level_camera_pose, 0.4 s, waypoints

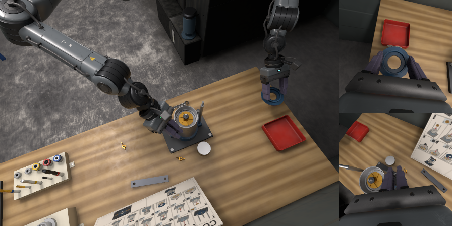R -18 611 207, 57 77 -29, -46 0 -89, 12. L 395 693 396, 21 77 -61, -95 0 -33, 67. Base. Camera 821, -6 90 42, 100 7 0
R496653302557577471454500411012 L599673349521577439405500467067 B500500500

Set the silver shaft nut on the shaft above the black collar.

R505650317554577465446500416000 L599673349521577439405500467057
